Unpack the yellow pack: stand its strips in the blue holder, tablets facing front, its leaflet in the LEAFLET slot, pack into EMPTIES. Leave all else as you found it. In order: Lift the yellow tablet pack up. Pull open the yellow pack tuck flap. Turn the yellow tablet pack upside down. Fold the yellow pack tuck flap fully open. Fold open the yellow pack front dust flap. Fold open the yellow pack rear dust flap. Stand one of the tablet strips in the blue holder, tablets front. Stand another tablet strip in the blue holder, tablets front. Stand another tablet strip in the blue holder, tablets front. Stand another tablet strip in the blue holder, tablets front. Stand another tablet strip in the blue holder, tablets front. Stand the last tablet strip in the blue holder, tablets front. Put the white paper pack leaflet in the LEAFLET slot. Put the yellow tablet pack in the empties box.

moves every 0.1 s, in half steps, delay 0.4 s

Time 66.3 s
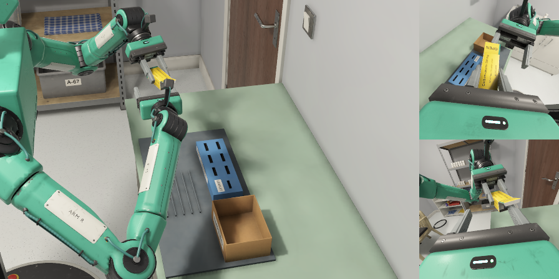C538 R463723598471508595596500529085e461751460 L469723609544551426414500449037e391757695

R490498510
R490498510
R491498508
R492498504
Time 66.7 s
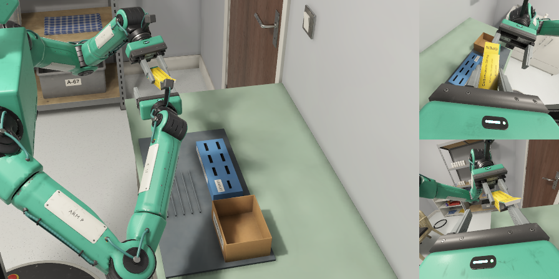C538 R462723598471509595596500529085e461751460 L469724609544551426414500449037e391757695

R491498498
R492498497
hold
R496498495
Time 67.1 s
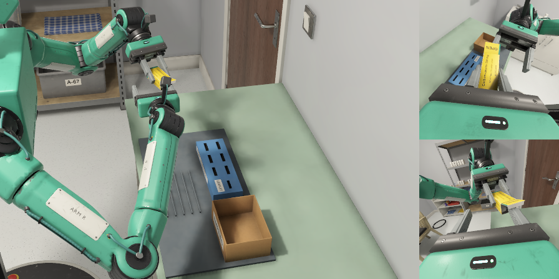C538 R461723600471509595596500529085e463750462 L469724609544551426414500449037e391757695

R499498492e498498493
R500498490e499498492
R500498490e498500493
R497498490
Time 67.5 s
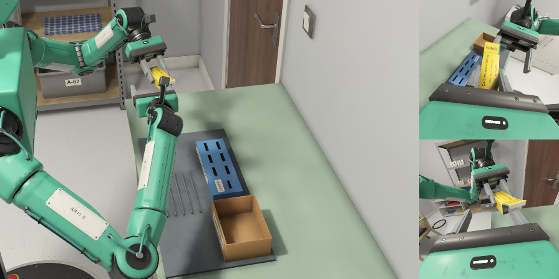C538 R460723600472509595596500529085e463750461 L468724609543551426414500449037e391757695

R494498491
R489498492
R483498493
R477498491
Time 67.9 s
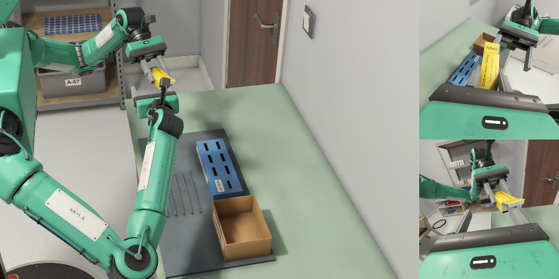C538 R461723599472509595596500529085e462749460 L468724609543551426414500449037e391757695

R474500491
R483500493
hold
R508498503
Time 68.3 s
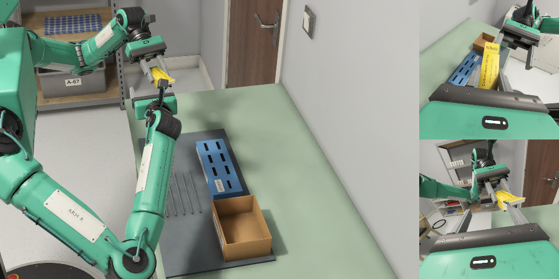C538 R459723597472509596596500528086e461748458 L468723609543551426413500450037e391757695

R516498509
R517498510501500498500
R513498509
R504498511
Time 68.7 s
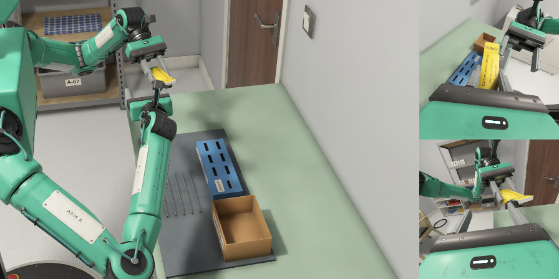C538 R457723596471509595596500529085e461748456 L469723609544551426414500449037e391757695

R494498511
R493500510
R495500506
R500498503
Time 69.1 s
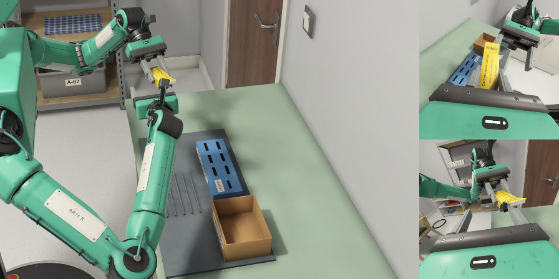C538 R460723598471509595596499529085e462749459 L469724609544551426414500449037e391757695

R503498502
R504498501
R504498498
R505498496
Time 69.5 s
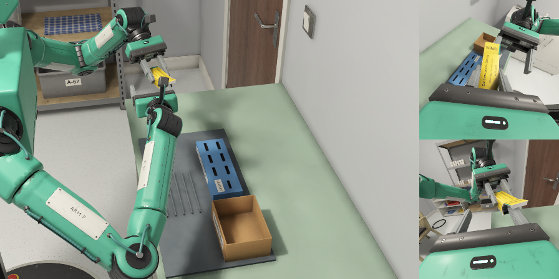C538 R460723601471509595596499529085e463749461 L469724609544551426414500449037e391757695

R505498496
R504498498
R504498501
R510498503
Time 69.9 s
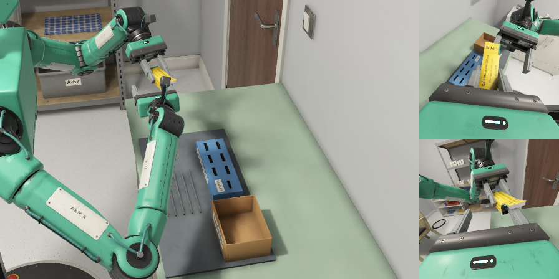C538 R461723601471509595596499529085e463749462 L469724609544551426414500449037e391757695

R515498503 L494498495500504500500
R518498509
R517498510
R512498507
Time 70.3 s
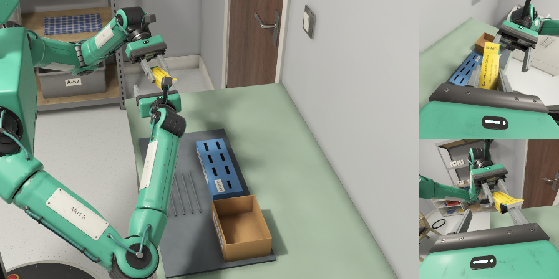C538 R462723600471509595596499529084e463749462 L469723610545551427415500448037e391757695

R506498502499500502500
R505498494498498506500
R507496483495494514500
R516496475492490521500
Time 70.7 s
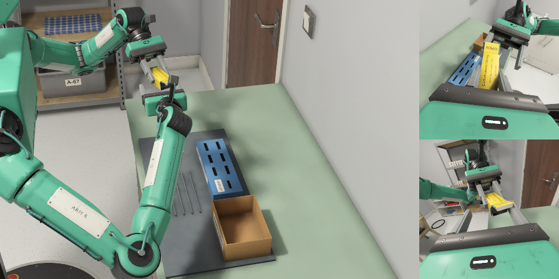C538 R466723602471509595596499529085e463750464 L468724609543551426414500450037e391757695

R523494472490486527460
R527494477489484532460 L498498499494500508500
R524494488489484532460 L498498499489502519500
R518496499489486529460 L498498499479504535500
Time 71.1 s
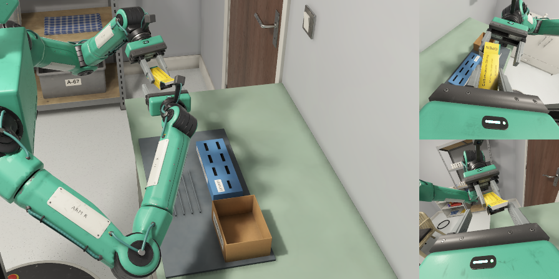C538 R468723600468510594595507532085e464750464 L468723609543551426414500449037e391757695

R512496504489488524469 L497498498472504549500
R506496505493492517500 L497498498466504557500
R502498501497496508500 L496496499464504558500
L494496498463504560500e511520478
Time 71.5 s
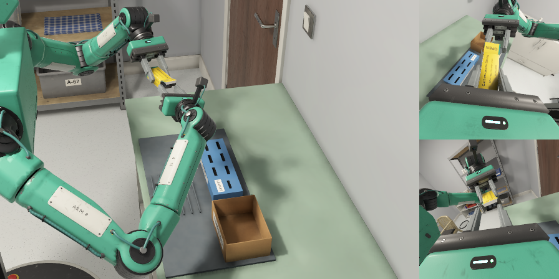C538 R474722597455509589586531540028e465749466 L468723609538551422414489451037e392757695

L495496496463504560500
R497498498500500500500 L497496498463504560500
L497496500463504560500
R498498499 L497496500463504560500
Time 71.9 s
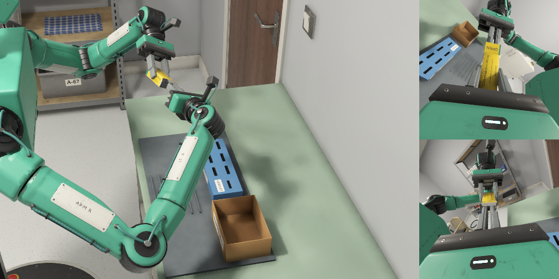C538 R476722598450508586580542543006e467748470 L468723609515541410427443462036e395758692

L497496498464504558500
L497496498472504549500
L498496499478504536500e494522481
L498496499487502521500
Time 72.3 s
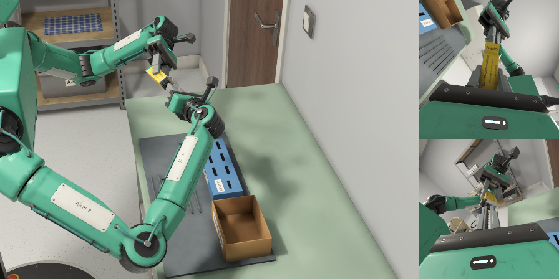C538 R476722598450508586580542543006e467748470 L468723609498518402461409485036e395763688

L498498496494500508500
hold
L498498499500500500500
hold
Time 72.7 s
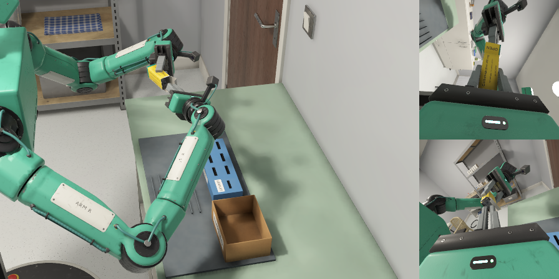C538 R476722598450508586580542543006e467748470 L468722609493496400493400504036e392768685

hold
R497494498505500504500 L497490498505500504500
R495486496510500507500 L496478499511500506500
R495474496517500510500 L497458498518500509500
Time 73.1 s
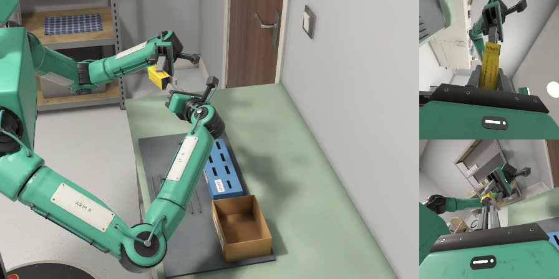C538 R476722598450508586580542543006e467748470 L468722609493495400495400505037e392769684

R496462495525500513500 L500442497525500513500
R499456494530500517500 L502432494530498517500
R502452491533500519500 L503428490531498518500
R504450488536500519500 L505426484533500519500
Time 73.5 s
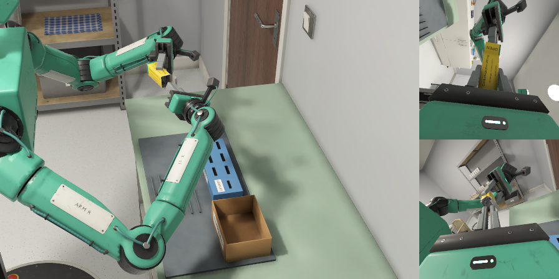C538 R475720598450502586579542545006e466749470 L468719609493500400498400500037e393766686

R505450484536500519500 L509426482532500521500
R507452480535500521500 L512428477532500521500
R508454479535500521500 L513432472533500519500
R508458479531500518500 L514438468531498518500
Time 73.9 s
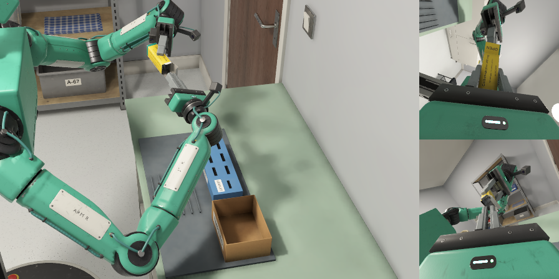C538 R476711597451476584573541554006e461759475 L469705608492521403510403478037e403751693

R508464479528500516500 L514446471528498516500
R507474483521500513500 L511460476519500511500
R504484488514500508500 L505474484512500507500
R500492493 L502488491
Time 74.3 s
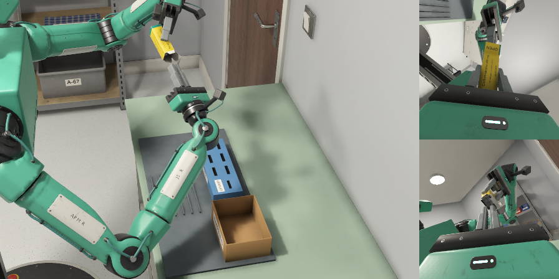C538 R478701593457449574568536564006e454769483 L472691603486543411524414455037e418730692

hold
hold
hold
hold
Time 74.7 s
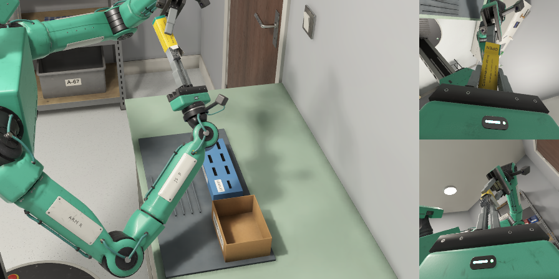C538 R480696590461436567565533569006e450775489 L474684599483554418531423444036e428716688

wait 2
R496502502497500498500e509492492 L495506504497500498500
R492508507491500496500 L490516510491500496500
R489520514481500489500 L486532519480500490500
R486532519473500483500 L480548527472500484500e446586522
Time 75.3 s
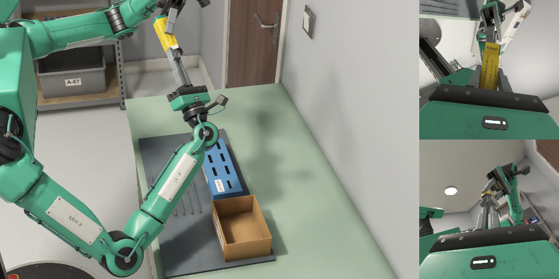C538 R480696590461436567565533569006e449775490 L474684599483554417531423444036e428716688

R485542521467500481500 L479564529467500481500
R486546519463500480500 L480570527465500479500
R487550515462500477500 L483574523465502477500
R490552510462500477500 L487578518464502478500
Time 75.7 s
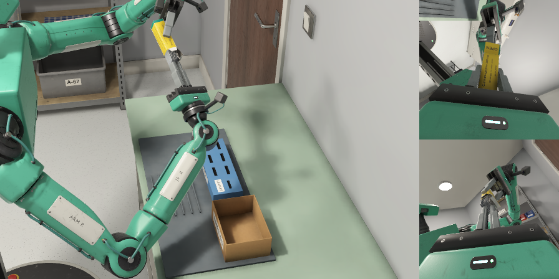C538 R478699592458446573567535565006e452772486 L472689602486546412526416452036e424722690

R492552507464500478500 L489578512461500486500
R495550504464500478500 L492576507455498497500
R497544500469500482500 L496564502449500515500e444600444
R498532499475500487500 L500550497449504532500
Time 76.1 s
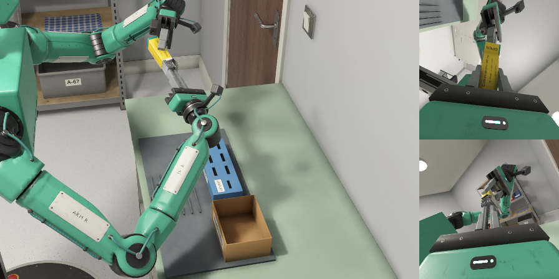C538 R476710596451474583573540555006e459762477 L469704608491523403512404476036e407744694

R497518498486500492500 L501530496454506548500
R497506498494502495500 L500510497459510559500
R497498498 L500500500461510563500
R500492497498504499500 L500498500464510563500
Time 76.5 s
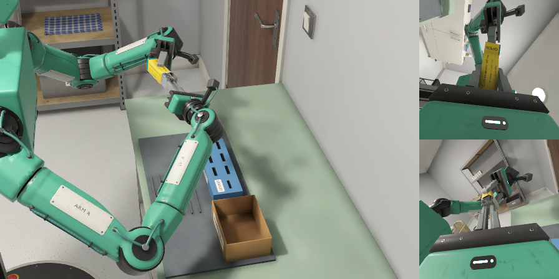C538 R475721597450502586579542545006e465751470 L468719610492487401516402511036e392766687

R500490497498508499500 L500498500465510564500
R500490497500508500500 L501498498465512564500
R500490497500508500500 L500498497465512564500e454520488
R501488496498508499538 L501498498467512565500
